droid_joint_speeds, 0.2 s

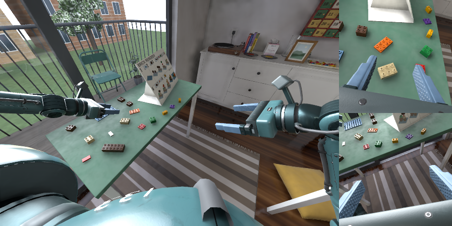R joints 33 31 -15 132 -113 86 -4, 425 -94 227, 45 69 -56, 85 -52 5, 110. L joints 5 115 -39 120 58 5 -140, 440 408 133, 75 -28 -59, -34 -94 1, 62. Torso joints 290. Base. Camera 110 23 485, 72 21 -67, 28 -96 0

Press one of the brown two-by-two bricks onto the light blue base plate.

[-0.01, 0.00, 0.00, 0.00, 0.00, -0.01, -0.01, 0.00, 0.02, 0.34, -0.54, -0.17, 0.61, 0.32, -0.39, 0.53, 0.004, 0.000, 0.000, 0.00]
